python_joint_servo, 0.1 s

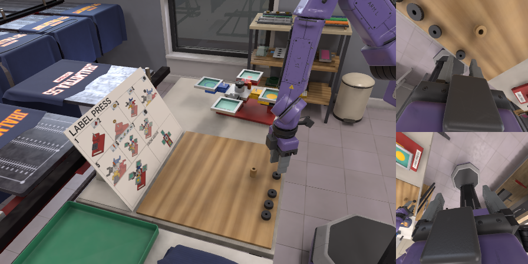R joints 128 20 89 101 89 115 -136, 358 11 390, 0 0 -100, 0 -100 0, 94. L joints 158 31 -70 136 57 -15 -38, 135 511 66, 1 0 -100, 99 -12 1, 40. Torso joints 767. Base. Camera -416 963 693, 76 -27 -59, -35 -93 -4
right.servo_j([2.236, 0.343, 1.548, 1.769, 1.559, 2.012, -2.367])
right.gripper.move(0.094)
left.servo_j([2.765, 0.540, -1.214, 2.373, 0.998, -0.266, -0.665])
left.gripper.move(0.040)
torso.move(0.767)
base.move(0.000, 0.000, 0.000)

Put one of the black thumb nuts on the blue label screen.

right.servo_j([2.236, 0.345, 1.547, 1.769, 1.558, 2.012, -2.368])
left.servo_j([2.771, 0.600, -1.213, 2.349, 0.995, -0.223, -0.694])
